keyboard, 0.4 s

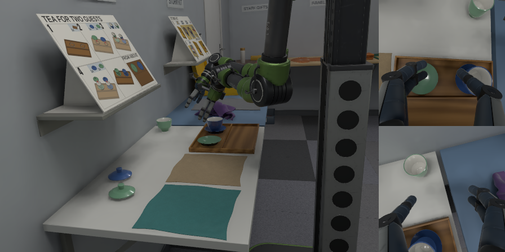R -13 378 1642, -49 84 22, 41 0 91, 101, tips 0 -60 146, 12 59 147, -12 59 147. L 42 389 1422, -43 88 18, 29 -5 96, 57, tips 0 38 145, 12 -37 147, -12 -36 147. Base. Camera 511, -2 29 96, 100 7 0

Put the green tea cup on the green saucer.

R> a74 f27 s22 k1 q6 l1 L> a41 r4 s82 k2 q1 l2 x9 thumb 0 -4 -1 index 0 5 -1 middle 0 5 -1
